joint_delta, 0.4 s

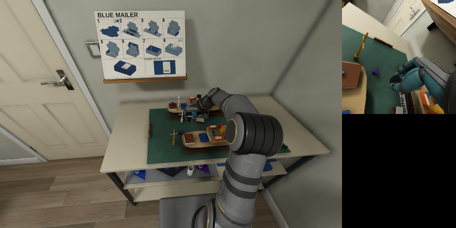R joints 18 22 8 96 39 52 -86, 525 7 121, 0 0 -100, 61 79 0, 20, tips 13 22 105, 17 54 106, 3 56 105. Torso joints 468. Base. Head -5 44. Camera 22 152 645, 72 -6 -69, -8 -100 0

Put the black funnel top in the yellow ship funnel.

R632408439540503655394485t501513497i499491497m500498499 B500500500 E500500
